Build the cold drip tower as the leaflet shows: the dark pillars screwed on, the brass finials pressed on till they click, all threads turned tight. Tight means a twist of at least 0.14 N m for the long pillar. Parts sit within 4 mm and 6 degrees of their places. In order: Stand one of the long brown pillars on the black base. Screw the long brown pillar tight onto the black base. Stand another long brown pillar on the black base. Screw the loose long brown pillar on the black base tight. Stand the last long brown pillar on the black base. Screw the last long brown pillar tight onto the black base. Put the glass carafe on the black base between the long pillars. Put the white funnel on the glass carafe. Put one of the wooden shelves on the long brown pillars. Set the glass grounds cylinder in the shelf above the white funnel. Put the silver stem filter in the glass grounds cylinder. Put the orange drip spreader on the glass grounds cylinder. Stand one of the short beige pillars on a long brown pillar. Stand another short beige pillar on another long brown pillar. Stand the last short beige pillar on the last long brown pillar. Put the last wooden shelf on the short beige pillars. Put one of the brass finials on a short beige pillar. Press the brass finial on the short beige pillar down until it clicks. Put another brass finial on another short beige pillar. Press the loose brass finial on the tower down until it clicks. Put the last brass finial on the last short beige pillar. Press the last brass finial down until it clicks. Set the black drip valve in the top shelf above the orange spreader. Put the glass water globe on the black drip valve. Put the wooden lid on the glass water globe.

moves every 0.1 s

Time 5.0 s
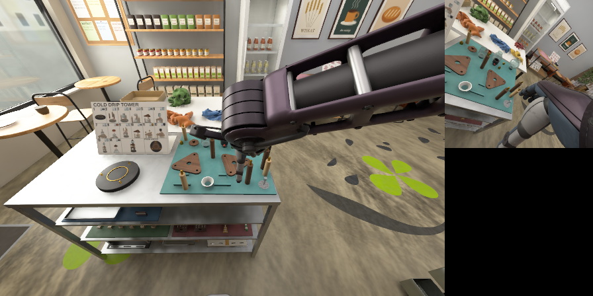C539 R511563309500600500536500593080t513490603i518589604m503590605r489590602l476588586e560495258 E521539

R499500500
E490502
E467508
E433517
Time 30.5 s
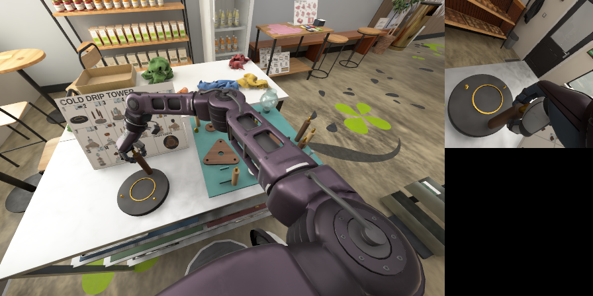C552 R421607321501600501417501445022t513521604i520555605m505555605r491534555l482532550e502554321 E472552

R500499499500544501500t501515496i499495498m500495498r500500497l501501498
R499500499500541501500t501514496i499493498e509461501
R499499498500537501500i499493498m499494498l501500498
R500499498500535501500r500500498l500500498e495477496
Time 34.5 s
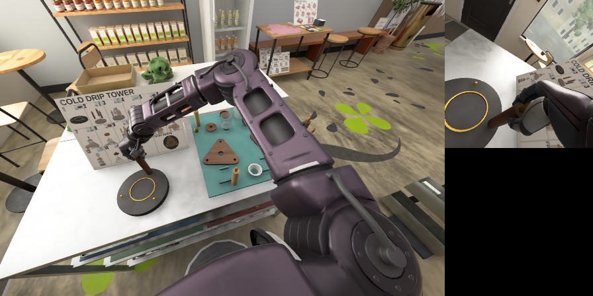C552 R422607321501600500402500522018t512524604i520555605m505554605r492534551l482533546e506537321 E472552

R499498499500540500500r500500498l500500498
R499498499500545500500
R499499499500547500500
R499498499501545500500t502510498i499494499m500496499r500500499e471500486
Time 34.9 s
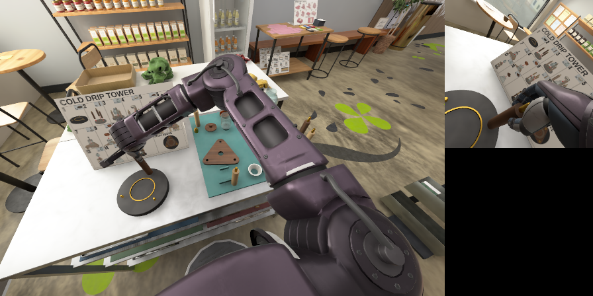C552 R421607321500600499434501575018t512524604i520555605m505554605r492534549l482533544e499538319 E472552

R499498499501529500500t501503499i500498499m500499499r500501500
R499498499501509500500t500499500i500501500m500501500r500500501l500500501
R500499499500483499500t501498500i500504500m500504500r500500501e509495504
R500499499499462499500t501496500i500506500m500505500
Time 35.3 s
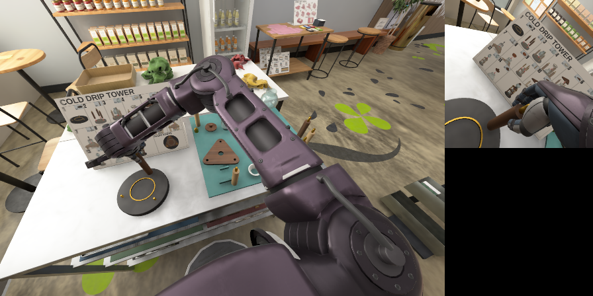C552 R421607321500600500445500584022t512521604i520555605m505556605r492534550l482533545e496537317 E472552

R501500499499452500500
R501500499500451500500e525499510
R501500499500456500500m500502500r500500502l500500501
R499499499500462500500r500500503
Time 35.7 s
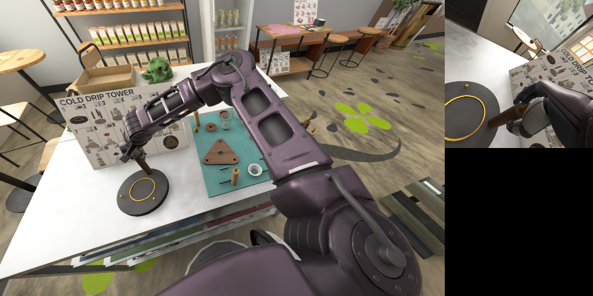C552 R421607320501600500404501529029t512518604i521560605m505560605r492534550l482533545e505536321 E472552

R498499500500465500500i499501500r500500503l500500501
R499499500499464500500m501501500r500500503l500500501e510538507
R500500499499463500500r500500503l500500501
R501501499500460500500l500500501
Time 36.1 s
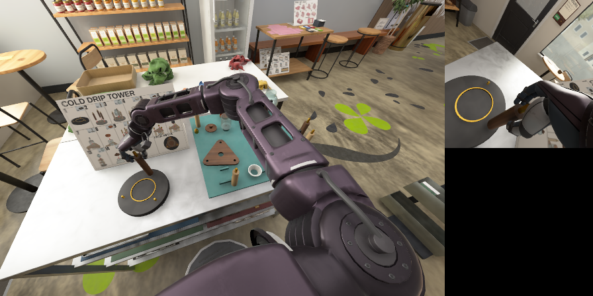C552 R421608321501600500403501477030t512518604i520561605m505561605r492534554l482533547e507550323 E472552

R500501499500454500500l500500501
R499500498500454501500t500505500i500491500m500496500l501500503
R499499497500461501500
R500499498500472500500i500496500m500496500
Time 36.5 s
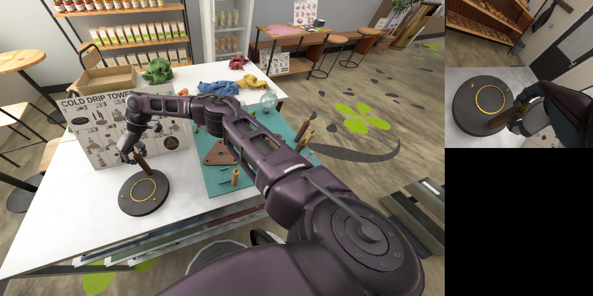C552 R421608321500600499436499423023t512521604i520556605m506559605r492534555l482533549e496559317 E472552

R500500499501485500500t500504500i500501500m500496500l500500501
R500500499502504499500t500499500m500496500e503494504
R500500499501526499500t501500500m500501500
R500499500500542500500t501506499i500497500m500499500
